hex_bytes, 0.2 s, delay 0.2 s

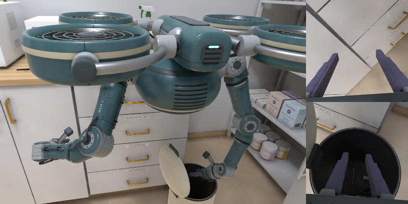R 244 807 775, -38 71 60, 85 0 53, 36. L -321 602 713, 13 58 81, 86 34 -38, 80. Camera 1212, 2 46 89, 100 -3 0

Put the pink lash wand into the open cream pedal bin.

8B57FF732800800800000800800800800800800000
